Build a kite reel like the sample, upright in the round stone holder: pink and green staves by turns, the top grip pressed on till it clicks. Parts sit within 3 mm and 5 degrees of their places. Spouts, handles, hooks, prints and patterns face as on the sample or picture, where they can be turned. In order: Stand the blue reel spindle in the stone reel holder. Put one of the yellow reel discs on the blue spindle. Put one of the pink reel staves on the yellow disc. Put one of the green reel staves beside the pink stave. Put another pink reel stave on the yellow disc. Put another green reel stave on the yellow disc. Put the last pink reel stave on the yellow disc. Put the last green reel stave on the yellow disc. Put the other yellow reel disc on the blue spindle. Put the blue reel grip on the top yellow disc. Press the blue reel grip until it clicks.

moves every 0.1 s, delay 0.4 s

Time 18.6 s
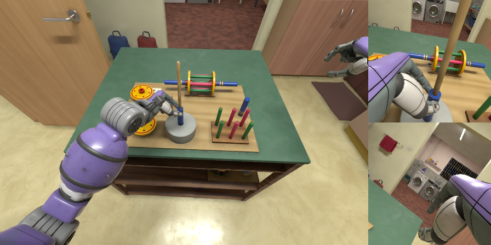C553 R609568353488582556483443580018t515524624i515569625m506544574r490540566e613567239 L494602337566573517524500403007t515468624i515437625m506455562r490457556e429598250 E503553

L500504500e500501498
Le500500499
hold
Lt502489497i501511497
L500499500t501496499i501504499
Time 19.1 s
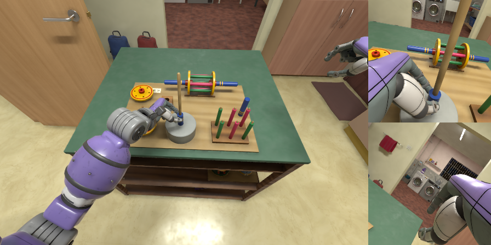C553 R609568353488582556483443580018t515524624i515569625m506544574r490540566e613567239 L495609337566573517524500403007t515468624i515437625m506455562r490457556e429599246 E503553

Lt500501500i500499500
L500499500t500501500i500499500
L499499499t500502500i500498500
L491497497t500502500i500498500
L480494496
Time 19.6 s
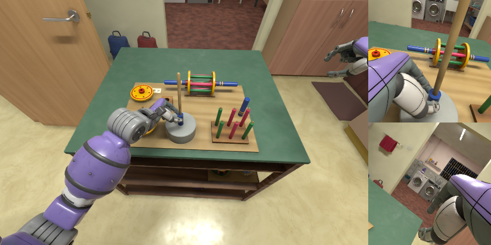C553 R609568353488582556483443580018t515524624i515569625m506544574r490540566e613567239 L495609337566573516524500403008t515469624i515437626m506455562r490457556e429599246 E503553

L471490496500502501500t500507500i500494500m500501504r500501503
L463489498500504502500t500508500i500493500m500501506r500502506
L457495504500505503500r500503507
L454504510499506503500m500500506r500502506
L453508513499507503500m500500506r500501505
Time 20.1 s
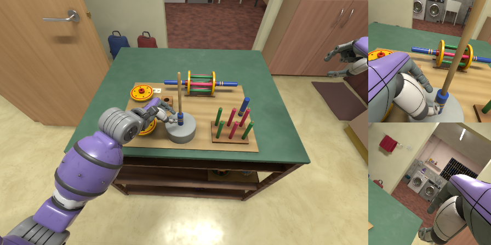C553 R609568353488582556483443580018t515524624i515569625m506544574r490540566e613567239 L489607336566573516524500403012t515471624i515434626m506455563r490457556e425599245 E503553

L453511513500506503500r500500503
L458515513500506503500
L468518510499505503500m500500501
L484521507500504503500r500500501
L498521503
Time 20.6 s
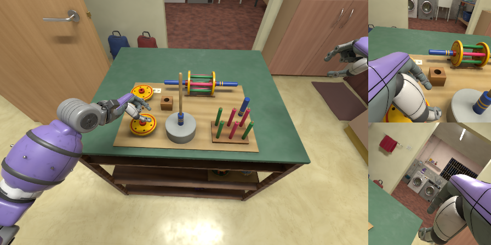C553 R609568353488582556483443580018t515524624i515569625m506544574r490540566e613567239 L465608340563577509513500401022t515479624i515427626m506456572r490460565e406588245 E503553

L503513501500501501500m500500501
hold
hold
hold
hold
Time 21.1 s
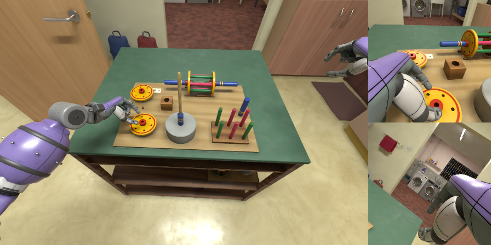C553 R609568353488582556483443580018t515524624i515569625m506544574r490540566e613567239 L454618343560580504506501400023t515479624i515427626m506456574r490460566e400583246 E503553

hold
hold
hold
L503508500
L505516500t500497500i500504500
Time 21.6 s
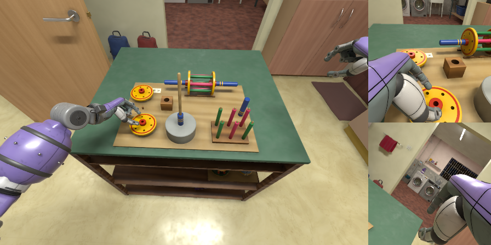C553 R609568353488582556483443580018t515524624i515569625m506544574r490540566e613567239 L454618343560580504506501400023t515479624i515427626m506456574r490460566e401583247 E503553

L505517501t500495500i500506500
L505513501i500506500
L503507500t500496500i500506500
Lt500496500i500506500
Lt500496500i500502499
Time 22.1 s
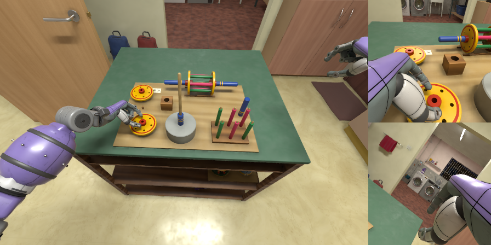C553 R609568353488582556483443580018t515524624i515569625m506544574r490540566e613567239 L455623343560580504506500400021t515478624i515428626m506456574r490460566e402585246 E503553

Lt500501500i500503499
L500501500t500495499i500508498m500500499r500500499
Lt501490497i502514496m500500497r500500497
L500499500t501485496i502517495
L500491499m500500497r500500497
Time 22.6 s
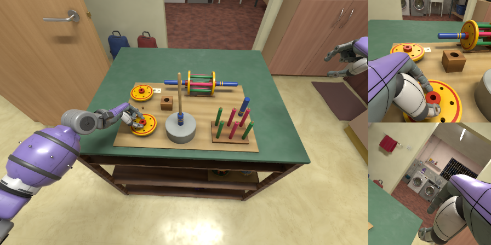C553 R609568353488582556483443580018t515524624i515569625m506544574r490540566e613567239 L457625344560580504506501400013t515473625i515434626m506456574r490460566e404586247 E503553

L500480499500499500500i502515496m500500497r500500497
L502467499500498499500m500500497
L505457499500498500500m500500497r500500497
L507452497500497500500m500500497r500500497
L509450496500497500500
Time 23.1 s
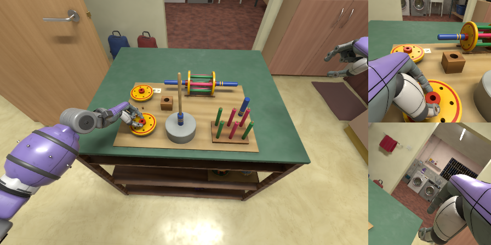C553 R609568353488582556483443580018t515524624i515569625m506544574r490540566e613567239 L457623343560580504506500400012t515473624i515436625m507456571r490460563e404586247 E503553

L511451496499497500500t502486496m500500497r500499497
L513449497500497500500e497490519
L513451496500497500500m500500497
L514452495500497500500r500499499
L517451496500497500500
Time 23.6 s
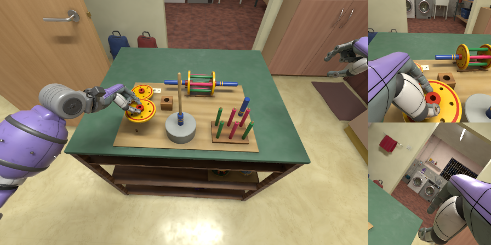C553 R609568353488582556483443580018t515524624i515569625m506544574r490540566e613567239 L460599342560580507511500401012t515473624i515436626m507456567r490460559e401582249 E503553

L519453496500497500500m500499499r500498499
L523455496500497499500
L527457496500497500500
L532461496500497500500
L537467496500497500500
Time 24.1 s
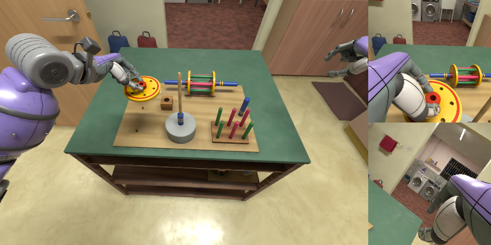C553 R609568353488582556483443580018t515524624i515569625m506544574r490540566e613567239 L468571340559580511518501402012t515473624i515436626m507456564r490458556e402576262 E503553

L540478497500498500500
L539489497500498500500
L526503498
L514512499500499499500
L504511500
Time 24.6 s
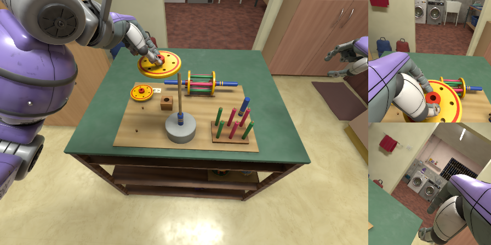C553 R609568353488582556483443580018t515524624i515569625m506544574r490540566e613567239 L485551338558580515524501403012t515473624i515436626m507455563r490457556e414569282 E503553

hold
hold
L500500500
hold
L500502500500499501500
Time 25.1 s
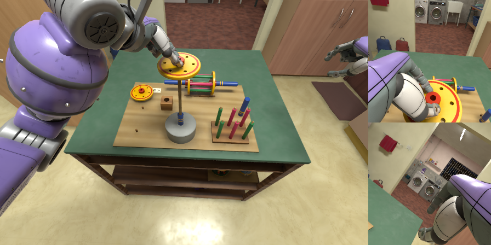C553 R609568353488582556483443580018t515524624i515569625m506544574r490540566e613567239 L495553337558580516526500403012t515473624i515436626m507455563r490457556e424569287 E503553

L500504501500498501500
L501504501500498501500
L501504500
L500504500
L499505500
L500505500
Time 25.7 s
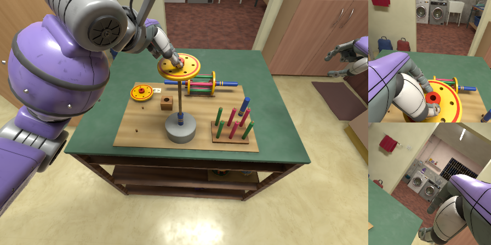C553 R609568353488582556483443580018t515524624i515569625m506544574r490540566e613567239 L495554338557580517527501404012t515473624i515436626m507455563r490457556e424569287 E503553

L500504500
hold
hold
L500500500
hold
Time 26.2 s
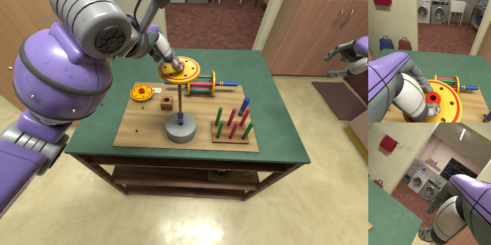C553 R609568353488582556483443580018t515524624i515569625m506544574r490540566e613567239 L495556338557580517528501404012t515473624i515436626m507455563r490457556e424571286 E503553

L500502500
L500508500
L500517500
L500528500e491512484
L500537499e489515480
L500543500
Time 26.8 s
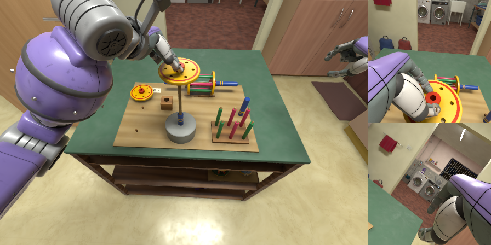C553 R609568353488582556483443580018t515524624i515569625m506544574r490540566e613567239 L495557338557581517528501404012t515473624i515436626m507455563r490457556e424571286 E503553

L500546500
L499545500
L499544500
L500536500e495510482
L500528499e497506487
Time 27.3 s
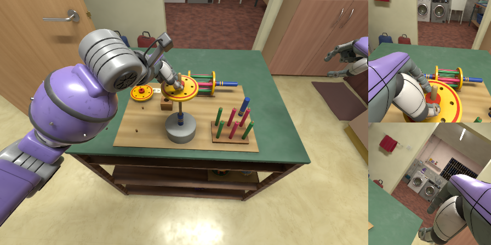C553 R609568353488582556483443580018t515524624i515569625m506544574r490540566e613567239 L495574338557581517528501404012t515473624i515436626m507455563r490457556e420578277 E503553

L500519499e498505491
L500513500e499504494
L500507500e500501498
hold
hold
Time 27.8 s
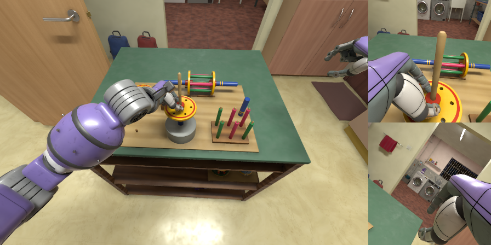C553 R609568353488582556483443580018t515524624i515569625m506544574r490540566e613567239 L495595338557581517528501404012t515473624i515436626m507455563r490457556e417586266 E503553

hold
L500499500t500493498i501507498
Lt499500500i500501500
Lt500501500i500499500
L499498500t500501500i500498500
L494491499t501502500i500498500
L489483496t501502500i500497500
L489481489500502502500t500503500i500495500m500501502r500501502
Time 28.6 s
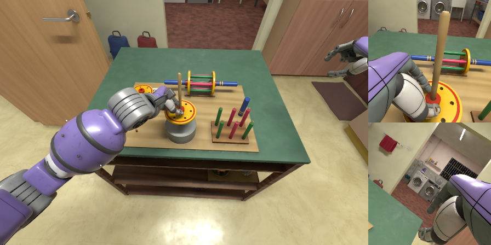C553 R609568353488582556483443580018t515524624i515569625m506544574r490540566e613567239 L495598338557581517528501404013t515474624i515435626m507455563r490457556e417586264 E503553

L492484483500504506500t499497500i500505499m499502511r500503510
L505494474500507509500t499495500
L519504467500510511500t500495500i500506500
L535506475501511512500t500495500i500504500m500499503
L546503489501511512500t500496500r500500501e539502528
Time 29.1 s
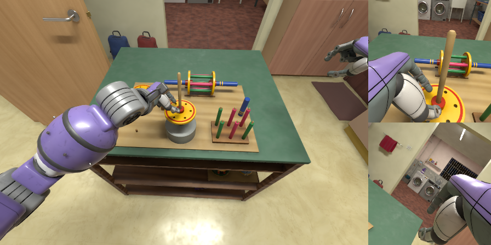C553 R609568353488582556483443580018t515524624i515569625m506544574r490540566e613567239 L492592335556581517527501404018t516476624i515431626m507455563r490457556e413584265 E503553

L552500501500511513500t500499500i500501500e548495536
L551498510500511513500t501497499i501505499m500500499r500500499e551490536
L551496516501512513500t500499500i500501500m500499500r500499500e551485534
L549496520501511512500t500497499i500504499m500500499r500499500e549480530
L548497524501511512500t501492498i501507498m500500498r500500498
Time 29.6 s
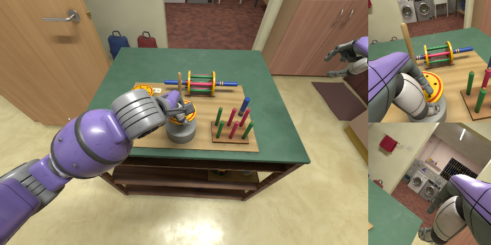C553 R609568353488582556483443580018t515524624i515569625m506544574r490540566e613567239 L504592323541591510510506401008t515470624i515438625m506457574r490460566e422584272 E503553

L545500527501511512500t500500501i500498500m500500501r500501500
L542505529501511512500m500500501
L536511528501510511500e536473513
L523517519501507507500e520478510
L510518510501505504500e506487506
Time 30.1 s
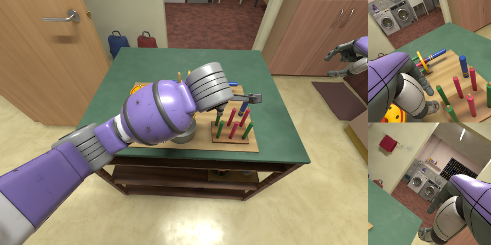C553 R609568353488582556483443580018t515524624i515569625m506544574r490540566e613567239 L530591332519598504487507401002t515466623i516443624m506456573r490459565e450575289 E503553

L502512504e500495503
L500505501
hold
hold
L500505500
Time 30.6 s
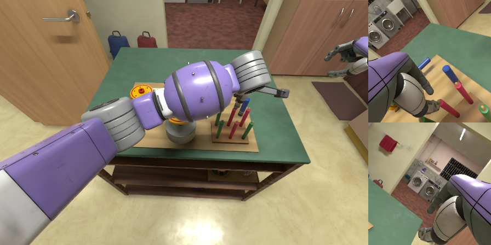C553 R609568353488582556483443580018t515524624i515569625m506544574r490540566e613567239 L545598343501600504470504405005t515468625i516439625m506456574r490460566e466563295 E503553

L501509500e499499501
L501509500e498496503
L500507500t500495499i500501500e498496503
L500505499t500493500i500503501e499498501
L500502500
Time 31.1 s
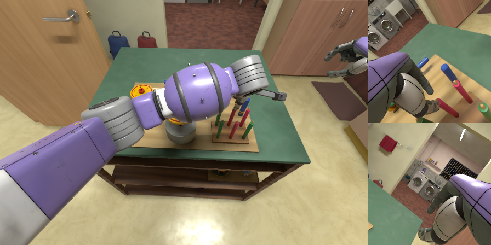C553 R609568353488582556483443580018t515524624i515569625m506544574r490540566e613567239 L545600343501600504470504405005t515468625i516439625m506456574r490460566e465563295 E503553

Lt500495500i500504500
Lt500494500i501507500
Lt500498499i501504499
Lt500493497i501508497m500500499r500499500
Lt501488495i502513494m500500497r500500497
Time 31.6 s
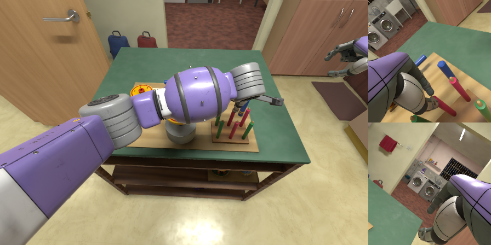C553 R609568353488582556483443580018t515524624i515569625m506544574r490540566e613567239 L546603343502600504470504405000t515463625i516441626m506456574r490460566e465562296 E503553

Lt502482493i502513493
L500499500t502484494m500500497r500500497
L500492500500501500500i502513495m500500497r500500497
L499483501500503500500i503514495m500500497r500500497
L494475505500508500500t503486495m500500497r500500497
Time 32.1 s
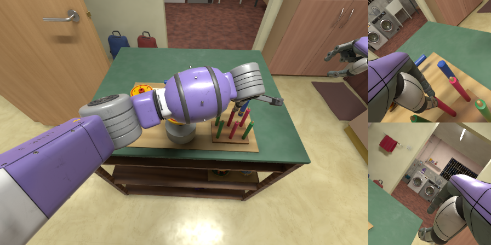C553 R609568353488582556483443580018t515524624i515569625m506544574r490540566e613567239 L546603343502600504470504405000t515461624i516444626m506456573r490460565e465562296 E503553

L488472509500513500500
L482472513500516500500m500500497r500499497
L476473515500518500500
L472475515500519500500
L470477512500518500500i501515494m500500497r500499499
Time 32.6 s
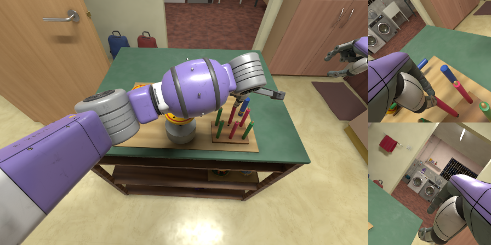C553 R609568353488582556483443580018t515524624i515569625m506544574r490540566e613567239 L545597344502600504464504407000t515459624i517444626m506456569r490460560e462559298 E503553

L468477508500518500500
L467479505499519500500e467487500
L466480502499519500500t503486495m500499499r500499499
L466481499500518500500
L465481496500518500500
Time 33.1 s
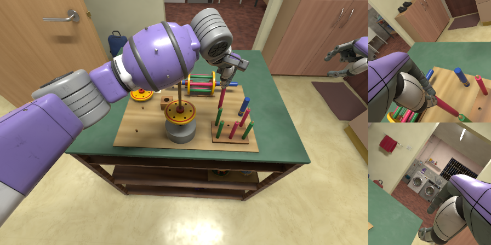C553 R609568353488582556483443580018t515524624i515569625m506544574r490540566e613567239 L532582351503600504436505423000t515459624i518444626m506456565r490459557e447552301 E503553

L464482494500518500500
L465485492499518500500
L464488491499518501500
L466494491500518501500
L470501491500516500500
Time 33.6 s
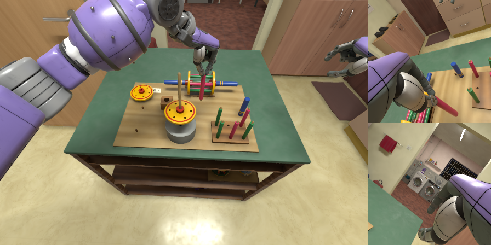C553 R609568353488582556483443580018t515524624i515569625m506544574r490540566e613567239 L513571351504600503414505450000t515459624i517444626m506455563r490457556e431547300 E503553

L480509494499511500500
L492514498499507501500
L498510500t504486495r500499500
hold
L500500500
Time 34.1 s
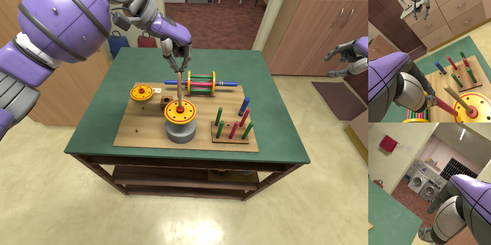C553 R609568353488582556483443580018t515524624i515569625m506544574r490540566e613567239 L494566346505600502402505481000t515459624i517444626m506455563r490457556e419546296 E503553

hold
hold
L500501499503500498500
L499502498505500497500
L498504498
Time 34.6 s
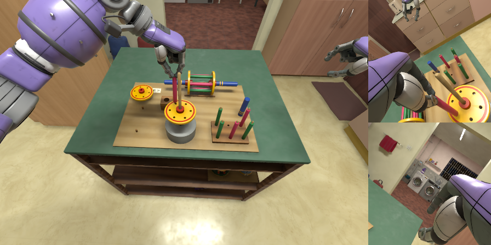C553 R609568353488582556483443580018t515524624i515569625m506544574r490540566e613567239 L492570346504600500401504487000t516459624i517444626m506455563r490457556e418547295 E503553

L499505499501500499500
L500506500
L500506500
hold
hold
